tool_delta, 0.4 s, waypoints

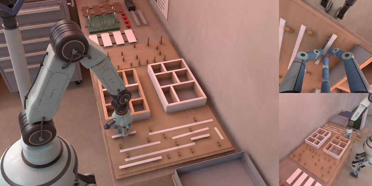R -82 1035 746, 1 100 -3, -26 3 97, 15, tips 0 -16 147, 13 8 147, -13 8 146. Base. Camera 1079, 0 72 70, 100 0 0

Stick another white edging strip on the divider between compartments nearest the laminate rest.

R500500503500500500495t500505500i496497500m504498500 B500500500
